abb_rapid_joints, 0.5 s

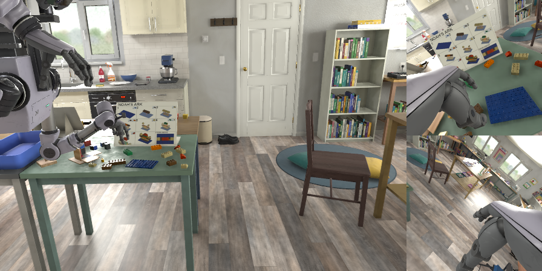R joints 53 99 123 -74 98 -147, 278 -354 565, 0 0 -100, 100 0 0, 96, tips 15 -12 123, 26 105 124, 5 106 125, -16 106 122, -40 102 103. L joints -12 6 133 -29 -104 75, 330 383 153, 18 -5 -98, -15 -99 2, 39, tips 15 -10 124, 24 -83 126, 5 -44 75, -11 -40 66, -27 -37 60. Torso joints 737. Base. Camera 505 -1207 668, 15 94 -31, 98 -17 -3
T_ROB_R: MoveAbsJ [52.7,98.6,123.2,-74.2,98.5,-146.8], vmax, fine, tool0;
T_ROB_R: g_MoveTo 96.0;
T_ROB_R: Set_thumb [15.0,-12.1,123.1];
T_ROB_R: Set_index [25.9,105.4,124.4];
T_ROB_R: Set_middle [5.0,106.3,125.3];
T_ROB_R: Set_ring [-16.1,106.2,121.7];
T_ROB_R: Set_little [-39.7,102.0,103.2];
T_ROB_L: MoveAbsJ [-12.0,6.1,133.3,-29.3,-104.3,75.3], vmax, fine, tool0;
T_ROB_L: g_MoveTo 38.6;
T_ROB_L: Set_thumb [15.3,-9.6,124.3];
T_ROB_L: Set_index [23.7,-82.6,125.8];
T_ROB_L: Set_middle [5.0,-43.9,74.7];
T_ROB_L: Set_ring [-11.3,-40.2,66.4];
T_ROB_L: Set_little [-27.0,-37.4,59.8];
Set_torso [736.9];
Set_base [0.0,0.0,0.0];

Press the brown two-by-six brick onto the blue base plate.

T_ROB_L: MoveAbsJ [-22.1,13.3,131.8,-25.8,-107.5,101.8], vmax, fine, tool0;
T_ROB_L: g_MoveTo 34.5;
T_ROB_L: Set_thumb [15.3,-12.4,124.4];
T_ROB_L: Set_index [23.4,-77.5,125.7];
T_ROB_L: Set_middle [5.0,-43.9,73.7];
T_ROB_L: Set_ring [-11.3,-40.2,65.4];
T_ROB_L: Set_little [-27.0,-37.4,58.8];
Set_base [0.0,-0.1,0.0];
